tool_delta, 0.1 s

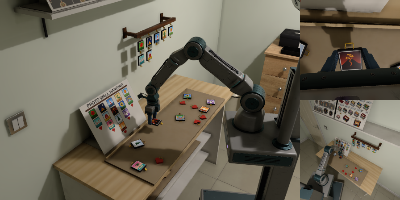R 2 980 1436, -2 100 3, 44 -2 90, 57. Base. Camera 1061, -1 50 86, 100 1 0

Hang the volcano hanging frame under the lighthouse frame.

R507545448493516502492
